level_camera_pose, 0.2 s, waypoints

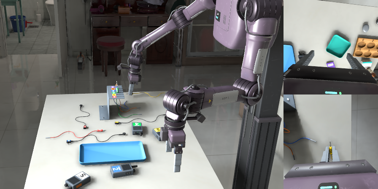R -46 840 1961, -15 99 -2, -15 0 99, 9. L 121 680 1036, 0 100 0, 14 0 -99, 110. Base. Camera 871, 1 40 92, 100 -2 0
R489710740485599498485500599009 L530670509500600500514500401110 B500500500

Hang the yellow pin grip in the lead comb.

R489698740481598497485500599000
